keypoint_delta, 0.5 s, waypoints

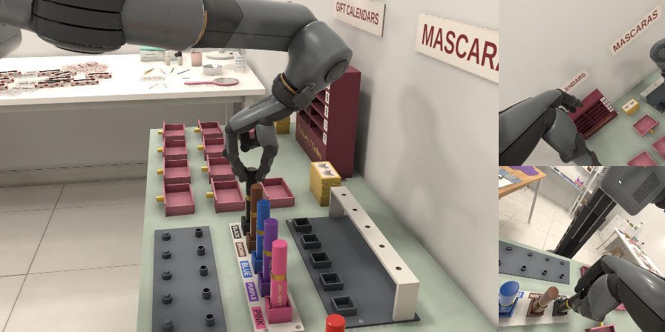R 1 335 763, 0 100 0, -95 0 31, 11, tips 16 30 123, 24 56 125, 6 59 124, -14 43 56. L -26 57 1044, 0 100 0, -99 0 -12, 96, tips 17 13 122, 29 -106 123, 6 -107 125, -18 -107 121. Base. Camera 448, 0 39 92, 100 0 0

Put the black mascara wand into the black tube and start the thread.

R498503502478499492524499511t502512496i500494497m500496498r500499501 L500500500 B500500500
